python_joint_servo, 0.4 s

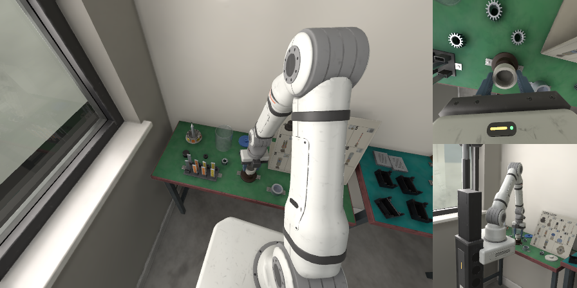R joints -21 36 129 -1 15 0, 432 145 825, 0 0 -100, 37 -93 0, 50. Torso joints 524. Base. Camera -5 173 1547, 58 18 -80, 30 -95 0
arm.servo_j([-0.372, 0.626, 2.249, -0.010, 0.263, 0.002])
arm.gripper.move(0.050)
torso.move(0.524)
base.move(0.000, 0.000, 0.000)

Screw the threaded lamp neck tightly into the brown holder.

arm.servo_j([-0.372, 0.626, 2.254, -0.029, 0.252, 0.946])
arm.gripper.move(0.045)
